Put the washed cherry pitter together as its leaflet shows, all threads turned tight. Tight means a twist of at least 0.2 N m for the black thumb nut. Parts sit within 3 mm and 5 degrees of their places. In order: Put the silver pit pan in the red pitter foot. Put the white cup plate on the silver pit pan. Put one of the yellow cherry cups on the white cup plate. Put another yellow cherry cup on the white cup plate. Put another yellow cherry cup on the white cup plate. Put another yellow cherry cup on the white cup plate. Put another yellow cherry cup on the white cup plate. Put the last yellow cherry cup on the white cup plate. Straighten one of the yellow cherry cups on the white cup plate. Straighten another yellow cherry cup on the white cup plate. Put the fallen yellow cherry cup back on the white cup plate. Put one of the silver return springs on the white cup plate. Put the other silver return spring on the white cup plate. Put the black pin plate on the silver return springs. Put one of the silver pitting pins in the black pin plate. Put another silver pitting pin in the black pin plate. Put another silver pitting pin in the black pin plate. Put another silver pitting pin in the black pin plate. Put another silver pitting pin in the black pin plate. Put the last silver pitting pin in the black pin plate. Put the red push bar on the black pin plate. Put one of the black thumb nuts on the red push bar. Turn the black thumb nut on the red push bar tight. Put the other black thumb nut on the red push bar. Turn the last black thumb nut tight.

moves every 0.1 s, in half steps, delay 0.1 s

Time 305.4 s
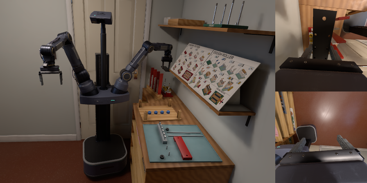C522 R361608530500600500404500470110e359537607 L592613718499600499401499489058e536554664

L559558590
L540568563
L526572540
L512572517
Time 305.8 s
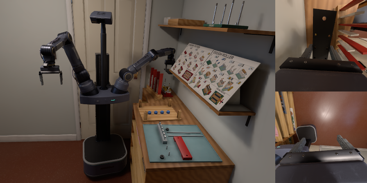C522 R361608530500600500404500470110e359537607 L601627733499600499401499489058e546571678

L504574505
L500574500
L500572500
L498560501
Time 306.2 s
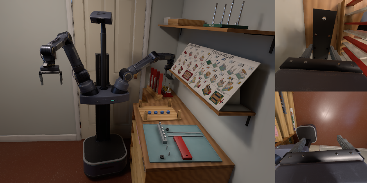C522 R361608530500600500404500470110e359537607 L602643733500600499401500488058e549575677

L497548499
L497522499
hold
hold
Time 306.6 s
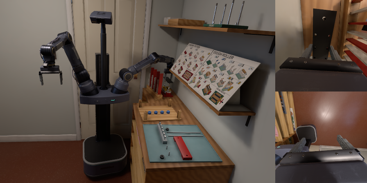C522 R361608530500600500404500470110e359537607 L602649733500600499401500488058e550577677

hold
L498498501
hold
L497498499
L497498497
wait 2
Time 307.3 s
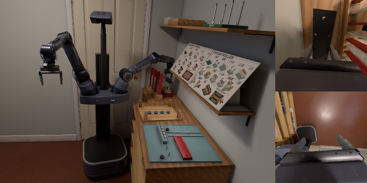C522 R361608530500600500404500470110e359537607 L602650733500600499401500488058e550576677

hold
L496498501502498499500
L494500500
L494498500
L494498500
hold
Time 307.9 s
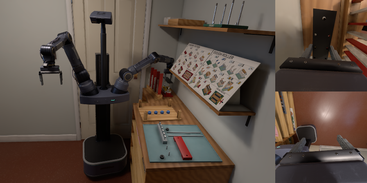C522 R361608530500600500404500470110e359537607 L601650733500600500401500488058e550576676

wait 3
L498498501
L498506501
L498514501
L498522501
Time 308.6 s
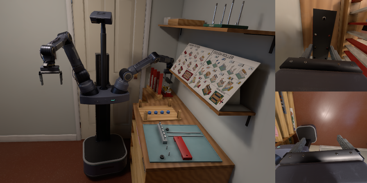C522 R361608530500600500404500470110e359537607 L601651733500600500401500487058e550576676

L498522501
L497514499
L497504499
hold
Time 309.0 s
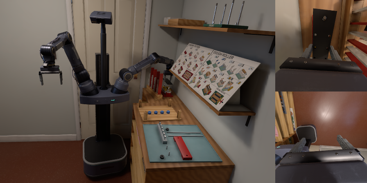C522 R361608530500600500404500470110e359537607 L601654733500600500401500487058e550577677

hold
L497502497
hold
L499500498
L500496500
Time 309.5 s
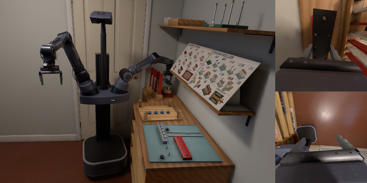C522 R361608530500600500404500470110e359537607 L601655733500600500401500488058e550577676

L499496503
hold
L497498503
hold
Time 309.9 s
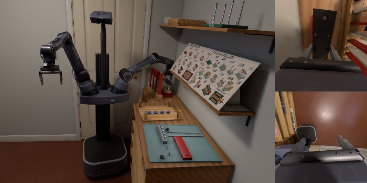C522 R361608530500600500404500470110e359537607 L601655733500600500401500488058e550577677

L494498500
hold
L497498499
L497498499500498500500
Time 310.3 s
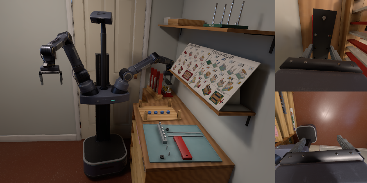C522 R361608530500600500404500470110e359537607 L601655733500600500401500488058e550577677

hold
hold
L498508501
L499518498
L499526498
